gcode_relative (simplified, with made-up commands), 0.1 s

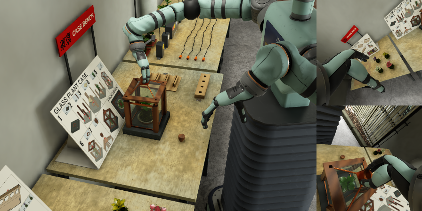R 537 -125 251, 0 0 -100, -17 98 0, 27, tips 12 19 105, 18 58 105, 3 59 106. L 354 407 452, 0 0 -100, -100 0 0, 81, tips 13 10 103, 18 -89 104, 3 -89 105. Base. Camera 560 1046 1007, -5 -79 -61, -100 8 -2

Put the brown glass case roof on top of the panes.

T1 G91 G1 X-0.9 Y-0.4 Z-2.6 A0.1 B-0.6 C-0.9 S12.1
